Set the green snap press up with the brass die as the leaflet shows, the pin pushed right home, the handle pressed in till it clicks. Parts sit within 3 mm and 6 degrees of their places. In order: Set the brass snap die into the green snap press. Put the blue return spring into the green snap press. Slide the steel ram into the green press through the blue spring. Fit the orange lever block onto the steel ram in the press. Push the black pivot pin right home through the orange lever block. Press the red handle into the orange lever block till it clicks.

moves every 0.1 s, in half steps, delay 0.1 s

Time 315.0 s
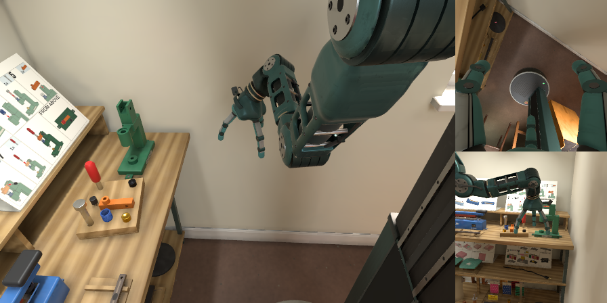C541 R509641429497600504600503494148t500416653i573542653m427542653e534593361

hold
R506490493509500500500
R513476485522500501500
R525470464527500501500
R537470438526500503500
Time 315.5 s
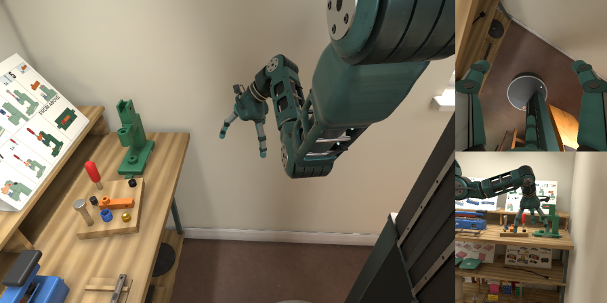C541 R511638428497599514600504494148t500416653i573542653m427542653e535596356

R544476420517500508500
R547484412506500508500
R539494424501500506500
R528504447
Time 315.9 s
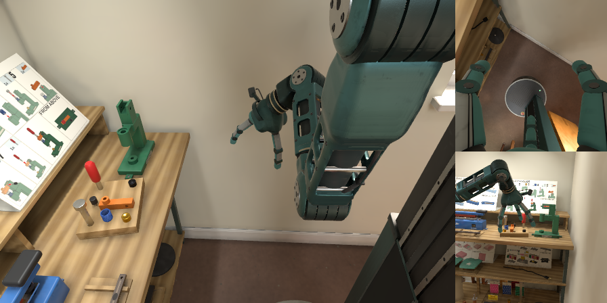C541 R520633410492597525599510495148t500416653i573542653m427542653e538603336

R515506471
R507504486
hold
hold
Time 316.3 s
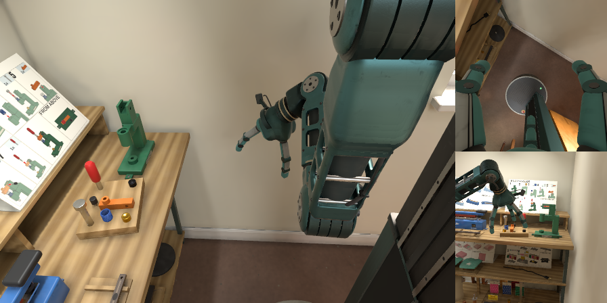C541 R523634405491597525599511495148t500416653i573542653m427542653e538604329

hold
B500500497
B500500490
B500500480
B500500469
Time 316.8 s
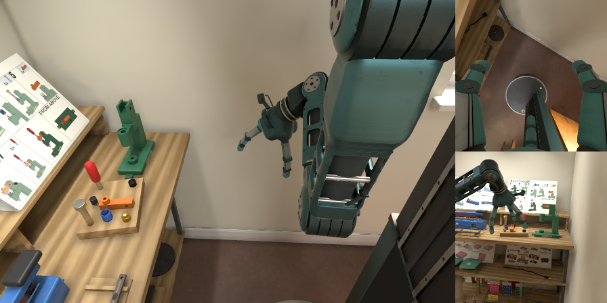C541 R525634405492597524599510493148t500416653i573542653m427542653e539604329

B500500459
R503500501 B500500451
B500500444
B500500438
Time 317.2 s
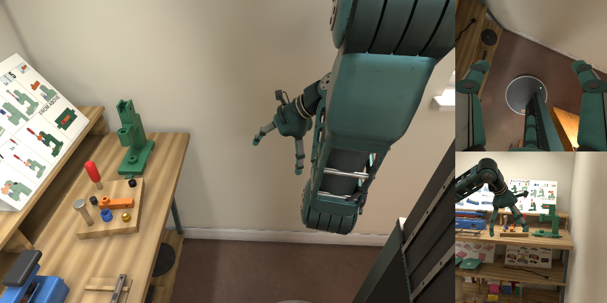C541 R537634409495597525597510480148t500416653i573542653m427542653e540604331

B500500431
B500500426
B500500423
B500500421
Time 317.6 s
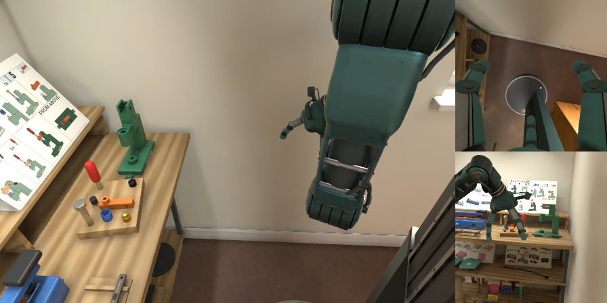C541 R554634411500597526592510463148t500416653i573542653m427542653e544604334

B500500420
B500500421
B500500422
B500500426
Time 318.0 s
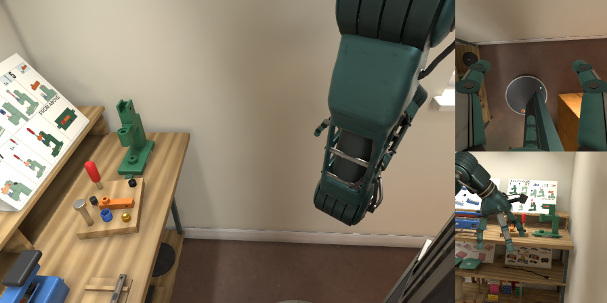C541 R580634408506597525579510439148t500416653i573542653m427542653e549604337

B500500429
B500500435
B500500442
B500500450
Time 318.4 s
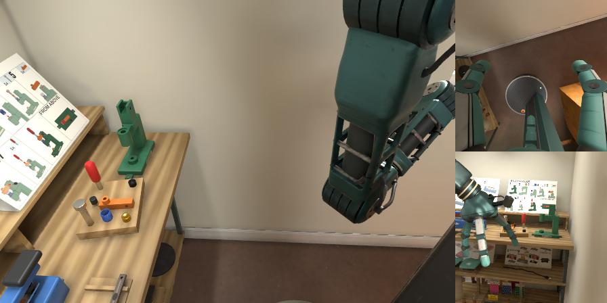C541 R599634401512597523564510424148t500416653i573542653m427542653e553604338

B500500458
B500500467
B500500477
R498500500 B500500487
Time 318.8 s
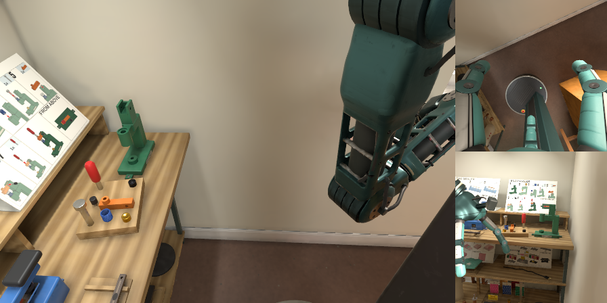C541 R609634396514597522555510417148t500416653i573542653m427542653e556604338

B502500496
B510500500
B524500501
R497500506 B537500501
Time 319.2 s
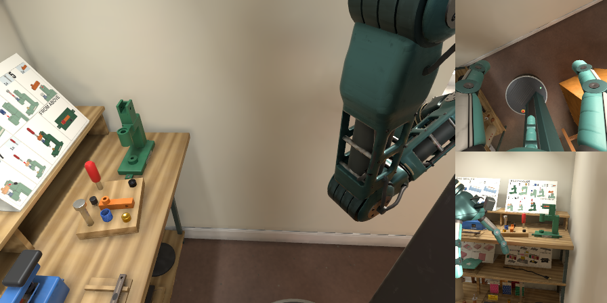C541 R609633396514597522553511416148t500416653i573542653m427542653e556604340

B548500500
B556500500
B560500500
B560500500
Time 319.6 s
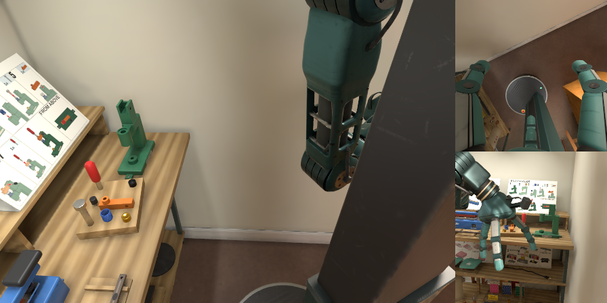C541 R600633414514597521554511416148t500416653i573542653m427542653e547604357

B558500500
B553500500
B543500500
B532500500
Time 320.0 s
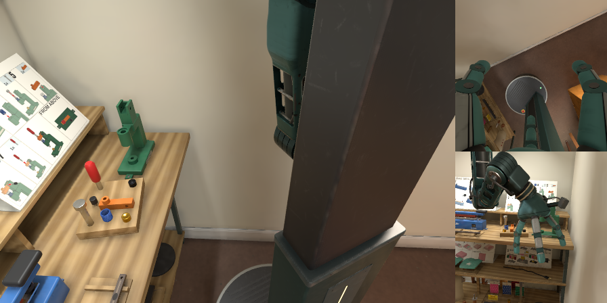C541 R589634437515597521554510416148t500416653i573542653m427542653e536604380

B518500500
R503498492 B506500501
B500500509
B499500521
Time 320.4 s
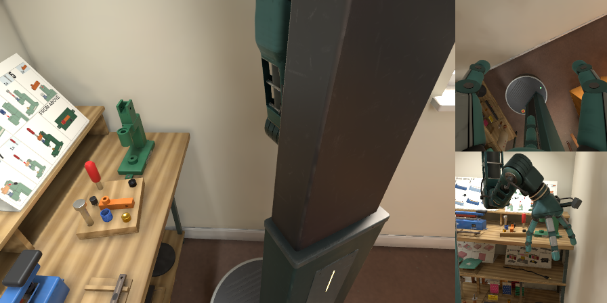C541 R584634446515597521554510416148t500416653i573542653m427542653e532604389

B499500534
R495502505 B500500545
B500500555
R498500501500498500500 B500500563
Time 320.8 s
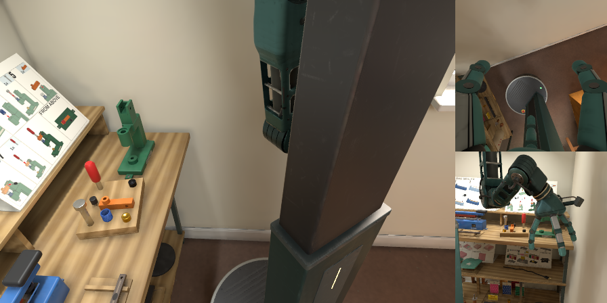C541 R577633449512597523561511422148t500416653i573542653m427542653e530604388

R501498498 B500500569
B500500573
R500500500 B500500576
B500500577
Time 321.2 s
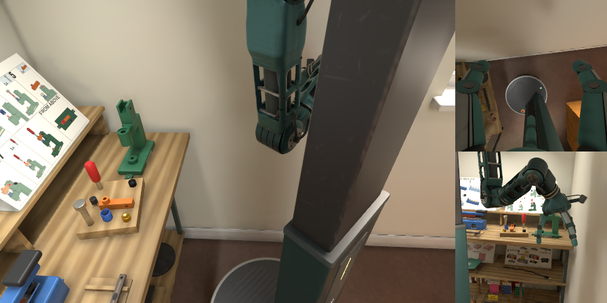C541 R556633457506597525578511439148t500416653i573542653m427542653e525604387

B500500574
B500500571
B500500565
B500500556
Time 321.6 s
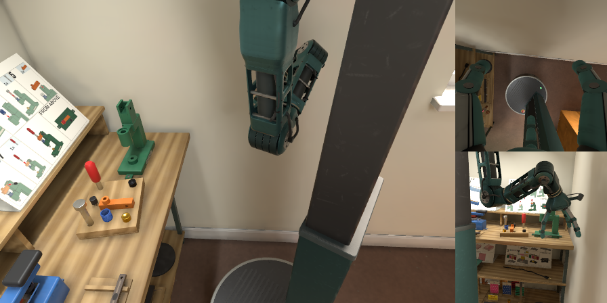C541 R535634461501597526590510458148t500416653i573542653m427542653e521604385

B500500547
B500500536
B500500525
B500500512
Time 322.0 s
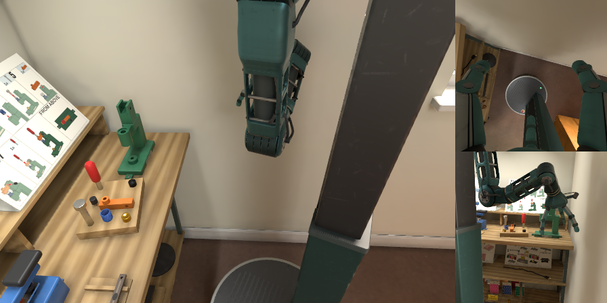C541 R522634460497597526595510470148t500416653i573542653m427542653e518604383

R503500500500502500500
hold
hold
hold
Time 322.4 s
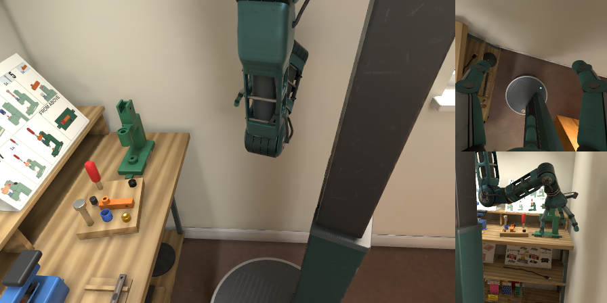C541 R521634460497597526595510470148t500416653i573542653m427542653e517604383

hold
R483492496500498500500t500503500i497498500m503498500
R463486487500496500500t500509500i492496500m508496500
R436492475500488500500t500512500i490494500m510494500
R414504465498480501500t500510500i491495500m509495500
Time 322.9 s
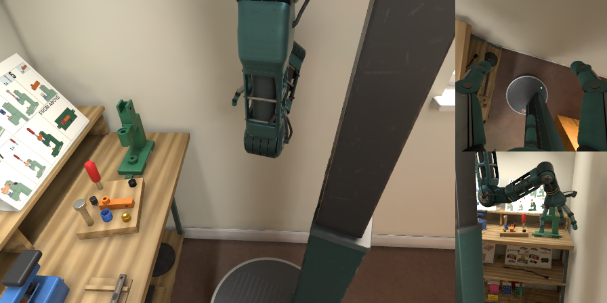C541 R518632459497597526595510472143t500420653i569540653m431540653e517604381

R403512458500476503500t500507500i491495500m509495500
R402516454502474506500t500505500i491495500m509495500
R405518451502474509500t500505500i491495500m509495500
R408520449500472510500t500506500i491495500m509495500
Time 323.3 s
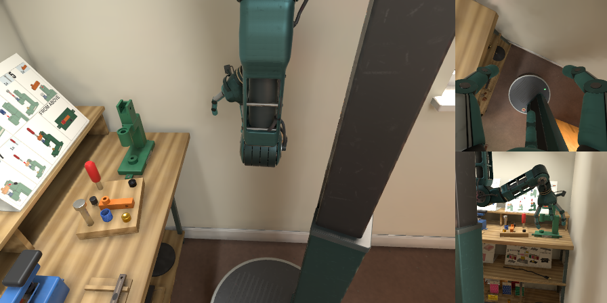C541 R498634450492596525599512488117t500431653i557533653m443533653e514604373

R410522447503470510500t500507500i490494500m510494500
R411524446505470512500t500508500i490494500m510494500
R413524442505468512500t500508500i490494500m510494500
R415524441506466511500t500508500i490494500m510494500
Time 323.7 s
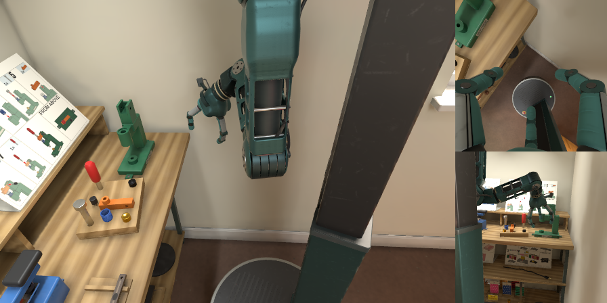C541 R480638440482595524598517507098t500438653i548527653m453527653e515604364

R415524438508466506500t500508500i490494500m510494500
R415526435508464504500t500508500i489494500m511494500
R420524434507464499500t500511500i489494500m511494500
R421524433506464495500t500512500i489494500m511494500
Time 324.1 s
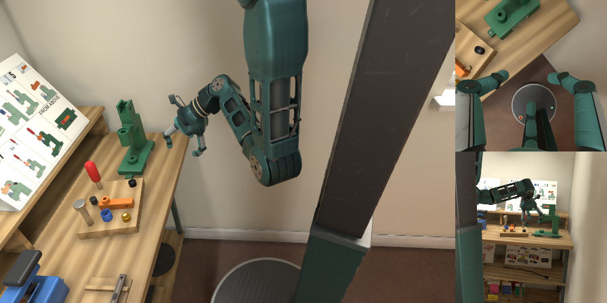C541 R458644425470593523591521536070t500450653i534520653m466520653e521603360

R424524433505464491500t500512500i495497500m505497500
R428524435504466486500t500513500i496498500m504498500
R434524435503468485500i498499499m502499499
R437522436500468482500t500508497i487492495m513493495
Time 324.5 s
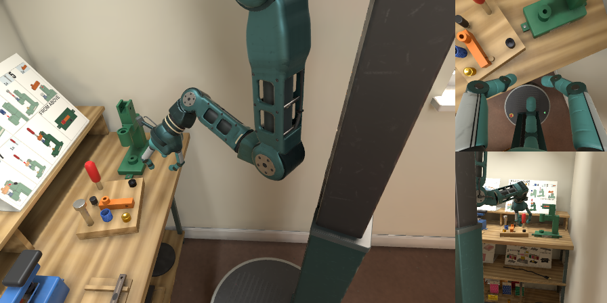C541 R442649410472594519580512559046t500465653i525515653m475515653e522604367

R439520436499470480500t500503500i499499500m501499500
R444520435498470478500t500505499i496498499m504498499
R447522432497470477500t500512496i490494495m511494495
R448524431497472477500t500501500i504502501m496502501
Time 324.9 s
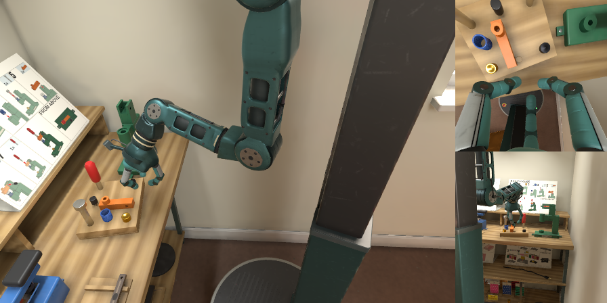C541 R429654396483598514565500576032t500472652i520511651m480511651e511604375

R451526429495472478500
R456526430493470479500t500494503
R466524443494472484500
R480522460494476489500
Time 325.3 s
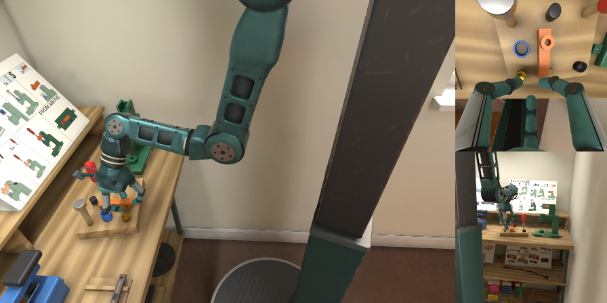C541 R420660382496599510549493587033t500474652i521512652m479512652e493602378

R491514479496484495500
R495506491499492498500
hold
hold
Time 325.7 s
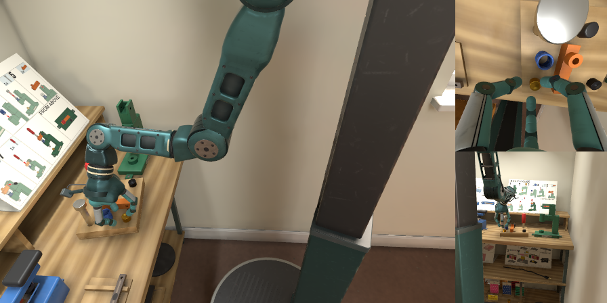C541 R416664375503600507534492594037t500473653i523513652m477514652e486599378

R504514502498500501500
R505528503
R505530503
R501524502
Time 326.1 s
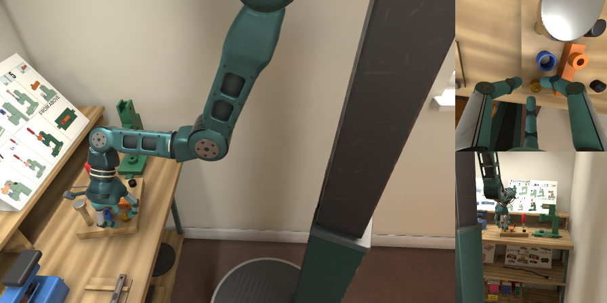C541 R417667375502600507534493594037t500473653i523513652m477514652e486600378

R500514500
hold
hold
Rt500503500i498499500m502499500
Rt500505500i496498500m504498500
